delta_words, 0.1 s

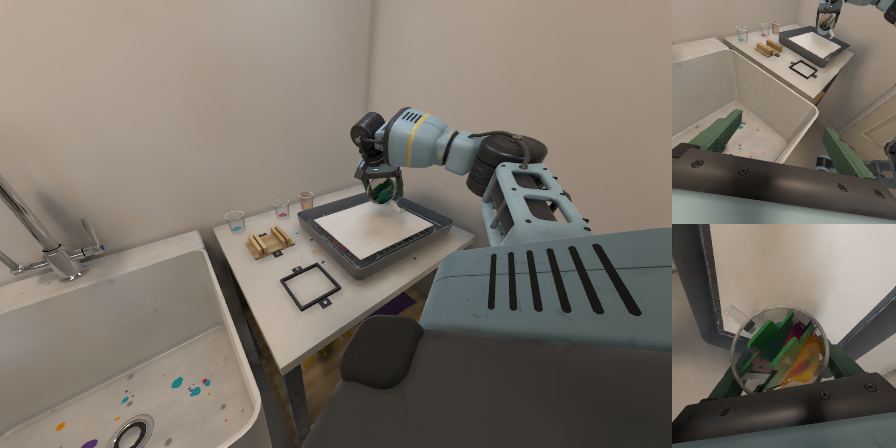R 156 289 656, 35 91 20, -87 24 44, 88. L -308 240 4, 34 50 80, 92 -1 -39, 110. Base. Head -58 32. Camera 405, 0 52 85, 100 0 0

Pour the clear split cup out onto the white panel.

R left 1 down 1 near 2 tipaway 5 tipright 3 close 6 L right 0 E501500
